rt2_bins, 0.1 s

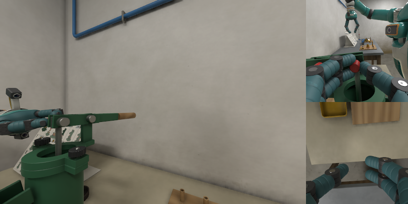R 402 -232 359, 0 2 -100, 100 -2 0, 24, tips 0 -21 146, 12 20 147, -12 20 147. L 307 336 315, 10 -99 7, -99 -11 -13, 4, tips 0 11 145, 12 -10 147, -12 -10 146. Base. Head 25 0. Camera 190 38 355, 91 42 0, 42 -91 0

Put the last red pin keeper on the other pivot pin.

0 128 128 128 128 128 128 207 128 128 128 128 128 128 128 128 128 128 127 128 128 128 128 255 128 128 128 128 128 128 128 128 128 128 128 128 128 128
